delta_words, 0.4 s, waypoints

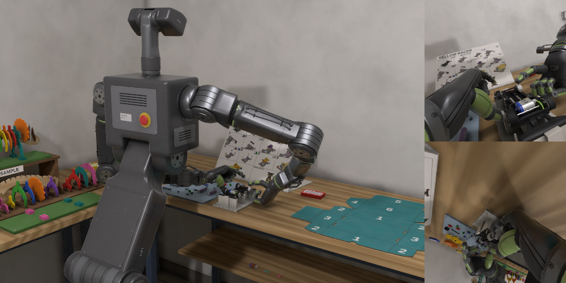R 149 623 1799, -79 2 61, 0 100 -3, 17, tips 15 24 124, 15 70 126, 6 43 74, -10 40 65, -21 39 59. L 95 618 1847, 75 65 10, -49 65 -58, 55, tips 13 1 124, 15 -96 126, 6 -43 74, -10 -40 65, -21 -39 59. Base. Camera 664, 0 23 97, 100 0 0

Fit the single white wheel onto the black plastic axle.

R right 3 near 7 close 1t500500500i500500500m500501500r500500501l500500501 L left 4 up 17 away 3 cw 4 tipleft 2 open 6t502505499i501500500m500500501r500500501l500500500 B500500500
